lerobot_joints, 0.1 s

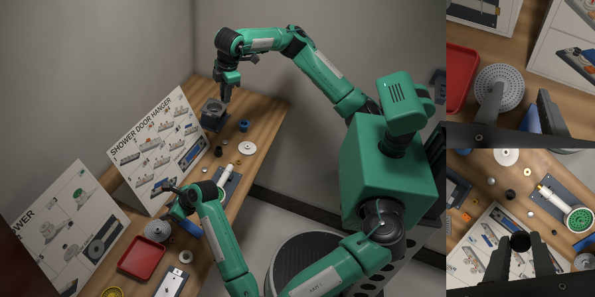R joints 119 29 -88 83 -67 108 -156, 592 -144 343, 1 0 -100, -56 83 -1, 25. L joints 65 38 -54 102 -133 84 43, 720 196 96, 61 -9 -78, -14 -99 1, 41. Torso joints 543. Camera 471 818 1100, 8 -68 -72, -98 -17 5
{"right_j1.pos": 119.1, "right_j2.pos": 29.4, "right_j3.pos": -88.0, "right_j4.pos": 82.6, "right_j5.pos": -66.6, "right_j6.pos": 108.3, "right_j7.pos": -156.3, "right_grip.pos": 22, "left_j1.pos": 65.3, "left_j2.pos": 37.9, "left_j3.pos": -54.5, "left_j4.pos": 101.5, "left_j5.pos": -133.1, "left_j6.pos": 84.1, "left_j7.pos": 42.7, "left_grip.pos": 38, "t1.pos": 542.7}

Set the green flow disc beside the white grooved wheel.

{"right_j1.pos": 119.0, "right_j2.pos": 29.3, "right_j3.pos": -88.0, "right_j4.pos": 82.6, "right_j5.pos": -66.7, "right_j6.pos": 108.3, "right_j7.pos": -156.3, "right_grip.pos": 0, "left_j1.pos": 66.0, "left_j2.pos": 36.7, "left_j3.pos": -54.6, "left_j4.pos": 107.8, "left_j5.pos": -131.5, "left_j6.pos": 88.1, "left_j7.pos": 45.0, "left_grip.pos": 38, "t1.pos": 542.6}
